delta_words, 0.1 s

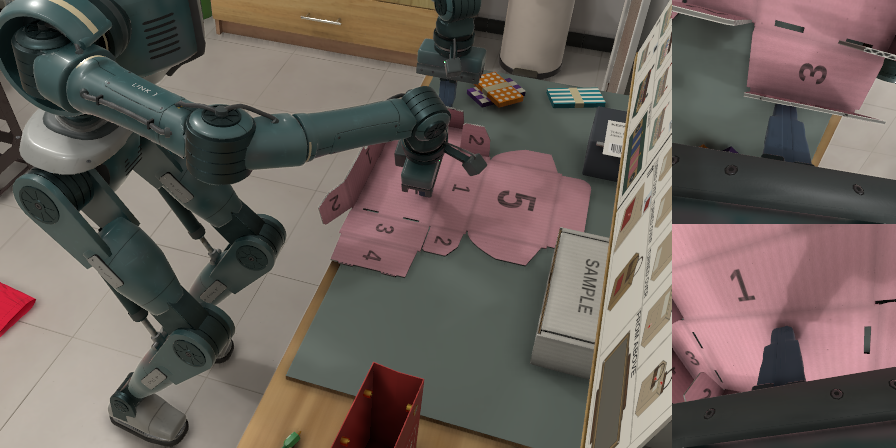R 150 827 1010, 12 94 33, -30 35 -89, 0. L 201 802 1213, 0 100 0, -94 0 33, 0. Base. Camera 851, 0 67 75, 100 0 0

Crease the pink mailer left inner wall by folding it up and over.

R down 16 tipleft 1 L right 7 down 16 away 15 tipaway 0 B500500500
